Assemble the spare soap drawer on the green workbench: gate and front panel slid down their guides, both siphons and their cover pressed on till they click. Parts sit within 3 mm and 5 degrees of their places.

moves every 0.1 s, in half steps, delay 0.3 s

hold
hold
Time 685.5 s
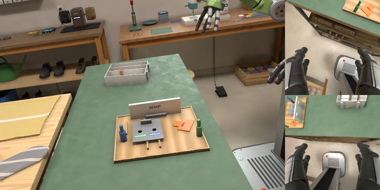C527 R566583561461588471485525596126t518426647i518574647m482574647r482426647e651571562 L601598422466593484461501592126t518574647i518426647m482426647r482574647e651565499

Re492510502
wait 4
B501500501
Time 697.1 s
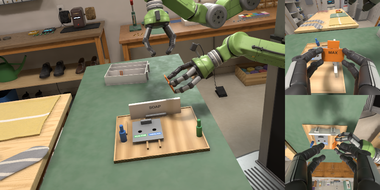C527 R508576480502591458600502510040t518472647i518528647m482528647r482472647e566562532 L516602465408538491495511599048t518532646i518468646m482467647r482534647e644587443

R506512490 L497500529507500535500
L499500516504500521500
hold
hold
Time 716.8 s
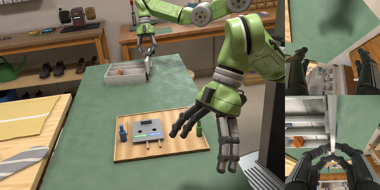C527 R493606564497588453600499491004t518491645i518511645m482503645r482495645e563565559 L520595364458587473554500416126t518574647i518426646m482426646r482574647e597579424

R503510501
R503510501
R502510499
R502510499
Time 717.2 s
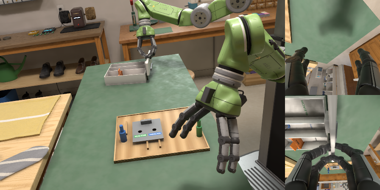C527 R493609564497589454600499491004t518491645i518511645m482503645r482495645e563566559 L520595364458587473554500416126t518574647i518426646m482426646r482574647e597579424

R502508499
R503510501
R503510501
R503510501
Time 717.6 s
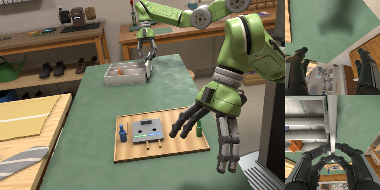C527 R493611564497589454600499491004t518491645i518511645m482503645r482495645e563568559 L520595364458587473554500416126t518574647i518426646m482426646r482574647e597579424

R503510501
R502510499
R502508499
R502508499
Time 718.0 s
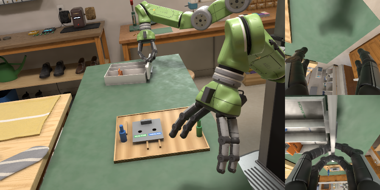C527 R493614564497589454600499491004t518491645i518511645m482503645r482495645e563569559 L520595364458587473554500416126t518574647i518426646m482426646r482574647e597579424

R503510501
R503510501
R503510501
R503510501
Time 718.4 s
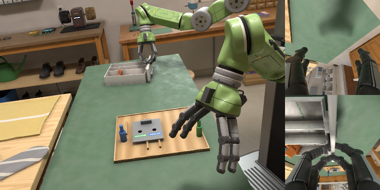C527 R493616564497589454600499491004t518491645i518511645m482503645r482495645e563570559 L520595364458587473554500416126t518574647i518426646m482426646r482574647e597579424

R502508499
R502508499
R504512500t500535474i500450455
R502498499
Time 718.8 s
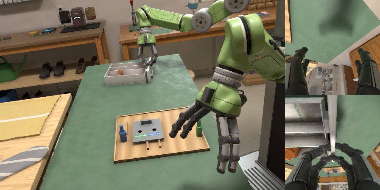C527 R493619564497589454600499491004t518491645i518511645m482503645r482495645e563571558 L520595364458587473554500416126t518574647i518426646m482426646r482574647e597579424

R503498501
hold
hold
hold
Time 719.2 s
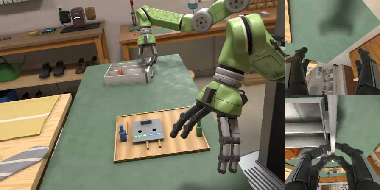C527 R493619564497589454600499491004t518491645i518511645m482503645r482495645e563571558 L520595364458587473554500416126t518574647i518426646m482426646r482574647e597579424

hold
R504498500t500532478i500453461m500455459r500545461
Rt500516492i500474487m500475485r500524486
Rt500499500i500499500m500499500r500501500
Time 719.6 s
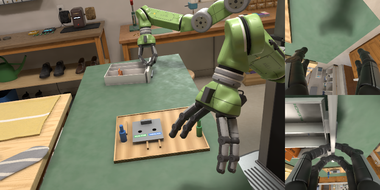C527 R493619564497589454600499491004t518491645i518511645m482503645r482495645e563571558 L520595364458587473554500416126t518574647i518426646m482426646r482574647e597579424

R503496501i500501500m500501500r500499500
Rt500499500i500502500m500501500r500499500
R501496502t500499499m500501499r500499499
R500492504t500497499i500503499m500502499r500498499
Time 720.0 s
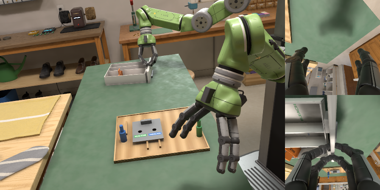C527 R493619564497589454600499491007t518489645i518512646m482505646r482493646e564571558 L520595364458587473554500416126t518574647i518426646m482426646r482574647e597579424

R501484506t500489500i500510500m500515500r500488500
R503476505t500483501i500515501m500521501r500482501
R502470499500502500500t500484501i500515501m500521501r500481501
R495470464502512499500t500492501i500509501
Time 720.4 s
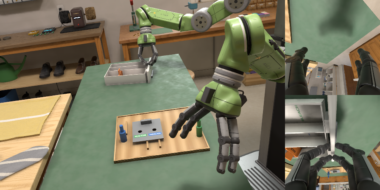C527 R493618565497589454600499491013t518486645i518515645m482507645r482491645e563571559 L520595364458587473554500416126t518574647i518426646m482426646r482574647e597579424

R490472424503520501500
R486482395503526501500i500501500r500497500
R485488379501528502500
R484492378501530502500
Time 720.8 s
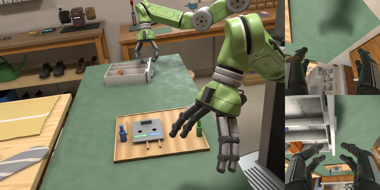C527 R492612561494589455599499485044t518470646i518530647m482529646r482471646e564570558 L520595364458587473554500416126t518574647i518426646m482426646r482574647e597579424

R484494378499530503500
R484494378499530503500
R484494378497530504500
R484494378498528505500
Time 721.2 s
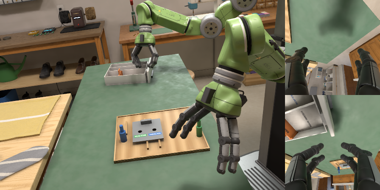C527 R488610536485590459594500465044t518470646i518530647m482530646r482470646e570577548 L520595364458587473554500416126t518574647i518426646m482426646r482574647e597579424

R484494378497528504500
R483494379496530505500
R482494377496530506500
R482494377496530506500
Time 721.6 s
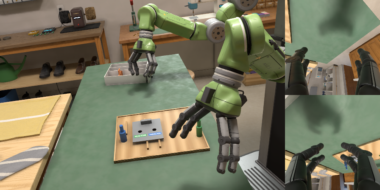C527 R485609510474590464584502446044t518470646i518530647m482530646r482470646e572580541 L520595364458587473554500416126t518574647i518426646m482426646r482574647e597579424

R483494379494528505500
R483494379494528505500
R482494377494528505500
R483492379493528508500
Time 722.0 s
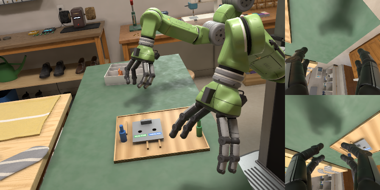C527 R480608484464588469570503429044t518470646i518530647m482530646r482470646e570581533 L520595364458587473554500416126t518574647i518426646m482426646r482574647e597579424

R484494380493528508500
R484494385493526508500
R484496394492524506500
R484502416494518505500
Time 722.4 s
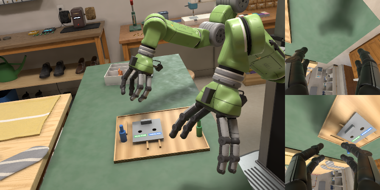C527 R476607458455585473554502416044t518470646i518530647m482530646r482470646e564578521 L520595364458587473554500416126t518574647i518426646m482426646r482574647e597579424

R484508443496512505500
R489506474497506504500
hold
hold
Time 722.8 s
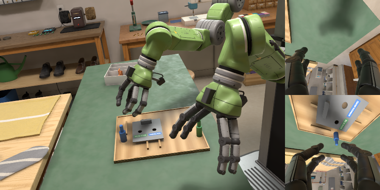C527 R473607437448582478540500408044t518470646i518530647m482530646r482470646e559571507 L520595363458587473554500416126t518574647i518426646m482426646r482574647e597579424

R500498504
hold
hold
R499498503
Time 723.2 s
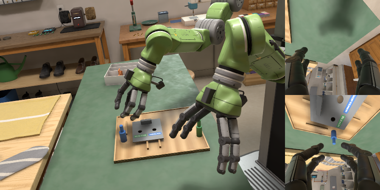C527 R472608435447582478538500408044t518470646i518530647m482530646r482470646e558570504 L520595364458587473554500416126t518574647i518426646m482426646r482574647e597579424

R498498505
hold
hold
hold
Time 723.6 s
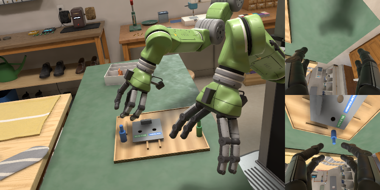C527 R471608435447582478538500408044t518470646i518530647m482530646r482470646e558570504 L520595363458587473554500416126t518574647i518426646m482426646r482574647e597579424

hold
R491512491t500505500i500495500m500495500r500505500
R480524483
R475528481t500505500i500495500
R474528484t500505500i500495500m500495500r500504500
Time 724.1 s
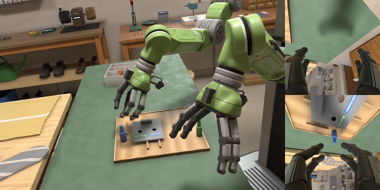C527 R471608435447582478538500408044t518470646i518530647m482530646r482470646e558570504 L520595364458587473554500416126t518574647i518426646m482426646r482574647e597579424

R478528489t500505500i500495500m500495500r500504500
R483526493t500505500i500495500r500504500
R492514497t500505500i500495500m500495500r500504500
R498504501t500504500i500495500m500495500r500504500
